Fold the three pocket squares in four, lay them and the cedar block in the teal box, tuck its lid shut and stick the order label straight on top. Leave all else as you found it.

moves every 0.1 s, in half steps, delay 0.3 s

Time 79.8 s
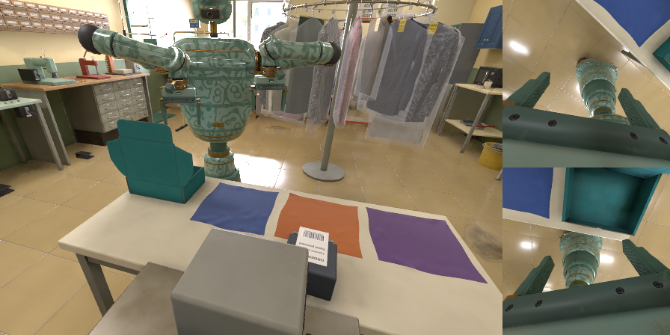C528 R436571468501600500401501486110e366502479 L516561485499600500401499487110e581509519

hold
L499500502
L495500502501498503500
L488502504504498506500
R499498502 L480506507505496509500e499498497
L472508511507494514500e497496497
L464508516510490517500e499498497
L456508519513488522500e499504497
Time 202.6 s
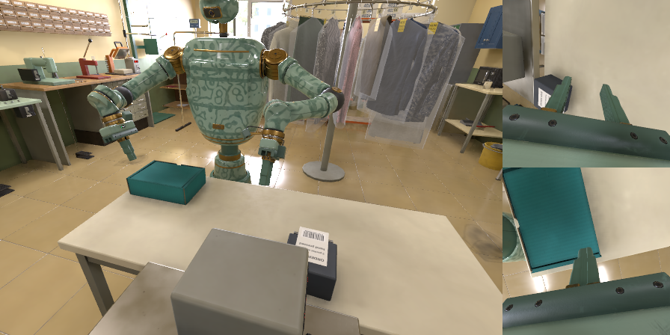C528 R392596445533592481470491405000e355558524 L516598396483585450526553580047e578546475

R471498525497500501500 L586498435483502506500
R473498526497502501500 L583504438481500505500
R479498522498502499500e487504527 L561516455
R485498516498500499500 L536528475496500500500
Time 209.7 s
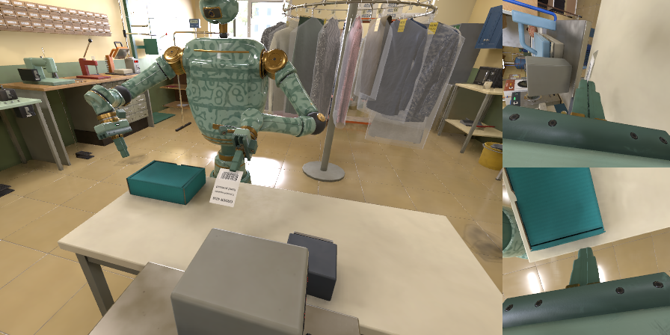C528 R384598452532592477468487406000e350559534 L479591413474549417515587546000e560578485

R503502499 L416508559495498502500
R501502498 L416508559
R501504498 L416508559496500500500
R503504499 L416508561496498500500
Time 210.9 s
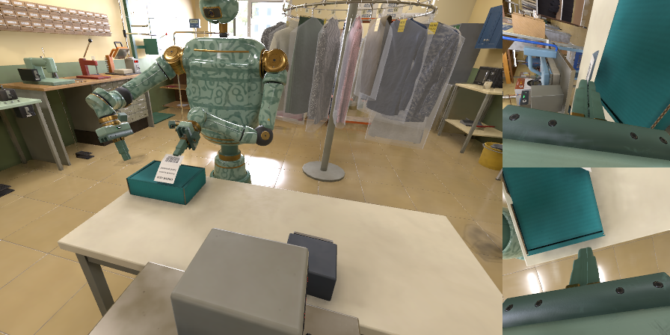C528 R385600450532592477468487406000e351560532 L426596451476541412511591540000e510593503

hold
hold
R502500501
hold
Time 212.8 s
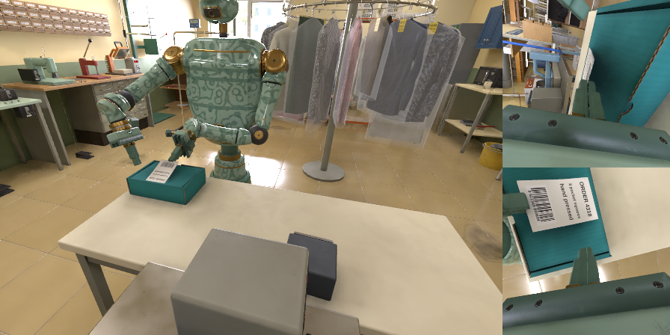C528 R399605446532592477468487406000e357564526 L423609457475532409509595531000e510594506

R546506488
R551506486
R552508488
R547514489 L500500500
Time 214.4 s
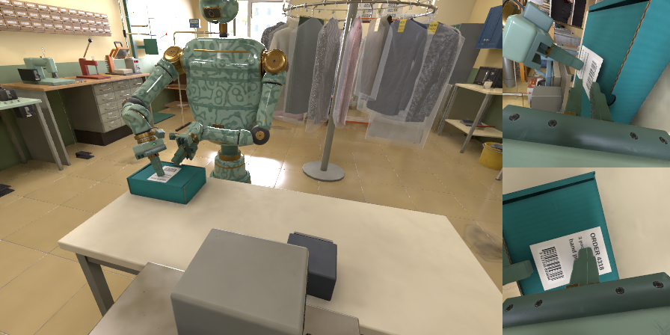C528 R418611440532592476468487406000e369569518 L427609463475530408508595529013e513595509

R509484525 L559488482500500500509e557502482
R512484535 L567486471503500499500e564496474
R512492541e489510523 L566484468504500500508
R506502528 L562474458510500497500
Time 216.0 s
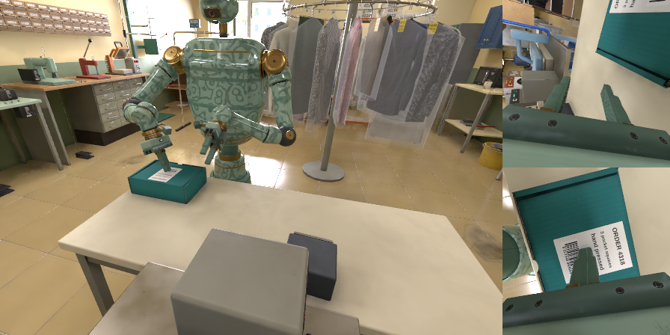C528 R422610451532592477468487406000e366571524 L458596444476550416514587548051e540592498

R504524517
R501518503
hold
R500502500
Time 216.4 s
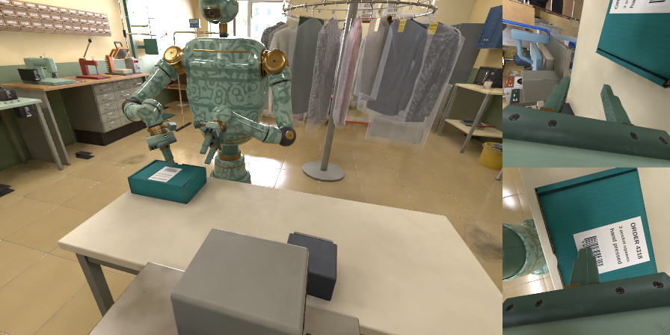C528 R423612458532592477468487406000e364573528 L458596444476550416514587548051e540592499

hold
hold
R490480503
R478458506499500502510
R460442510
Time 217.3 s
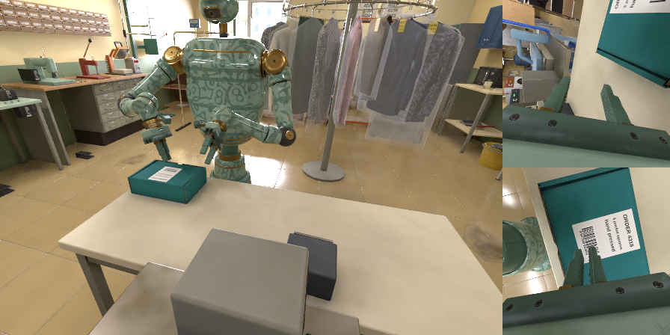C528 R415602461532592476468487406027e356566530 L458596444476550416514587548051e540592499

R420458522500500500508e461464545
R436466520e471468536
R454476514
R476488508
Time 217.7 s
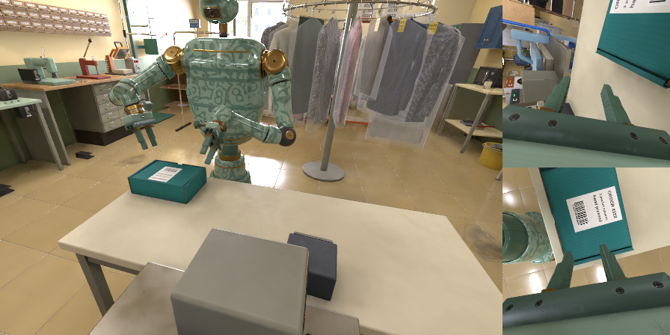C528 R399591466532592476468487406050e346557540 L458596444476550416514587548051e540592499

hold
hold
hold
hold
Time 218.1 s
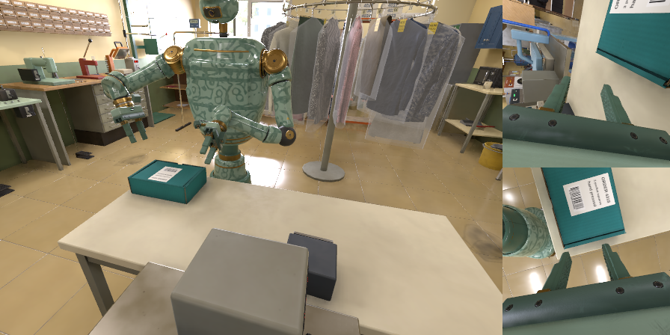C528 R392588467532592476468487406050e343554543 L458596444477550416514587548051e540592499

hold
hold
hold
hold
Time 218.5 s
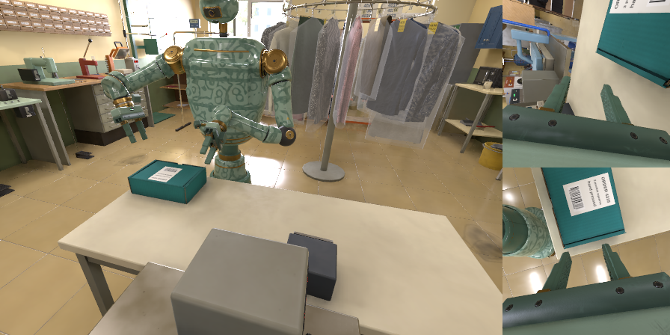C528 R392588467532592476468487406050e343554543 L458596444477550416514587548051e540592499

hold
hold
hold
hold
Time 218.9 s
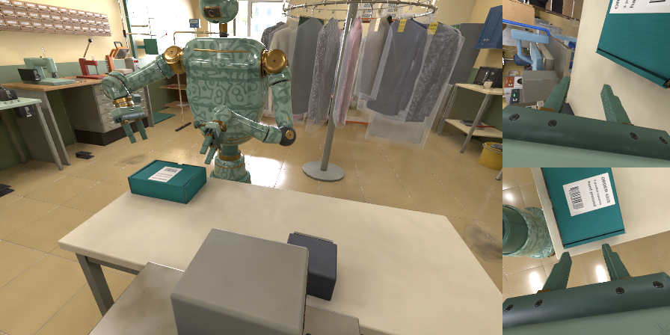C528 R392588467532592476468487406050e343554543 L458596444477550416514587548051e540592499

done
